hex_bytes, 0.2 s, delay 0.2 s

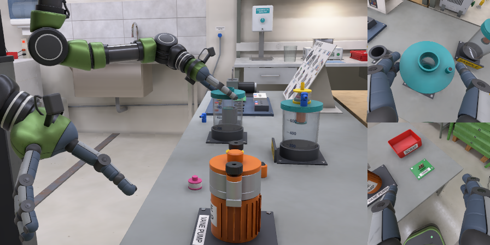R -139 222 457, 53 68 -51, -69 0 -72, 126, tips 0 -75 146, 12 74 147, -12 74 147. L 127 205 1162, 77 62 13, 19 -3 -98, 111, tips 0 65 145, 12 -64 147, -12 -63 147. Base. Camera 351, -1 25 97, 100 2 0

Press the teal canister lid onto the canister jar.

8008008008008008000008008008008008008008008008008598047C486C7A77E333480075A81380087780D80086280D800800800
